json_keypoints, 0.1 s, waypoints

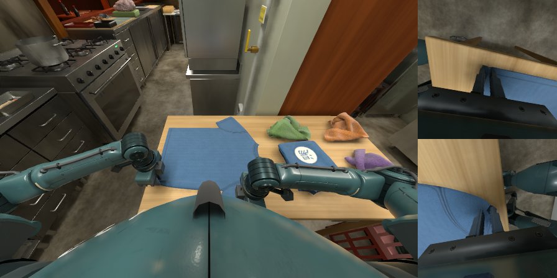R 256 -124 814, -1 0 -100, -100 0 1, 15. L 338 195 814, 0 -1 -100, 100 0 0, 12. Base. Head 0 49. Camera 107 0 1317, 66 0 -75, 0 -100 0
{"right": {"points": [256.8, -123.6, 934.4, 273.3, -124.2, 814.3, 238.2, -124.2, 814.6]}, "left": {"points": [337.8, 195.9, 934.3, 354.4, 195.3, 814.4, 321.9, 195.3, 814.3]}, "base": [0.0, 0.0, 0.000], "head": [0.001, 0.851]}

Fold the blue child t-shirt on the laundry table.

{"right": {"points": [259.3, -124.2, 932.3, 272.7, -124.0, 812.3, 245.3, -124.0, 812.3]}, "left": {"points": [342.3, 196.8, 931.3, 354.2, 196.2, 811.2, 328.0, 196.1, 811.4]}, "base": [-0.1, 0.1, 0.000], "head": [0.015, 0.848]}
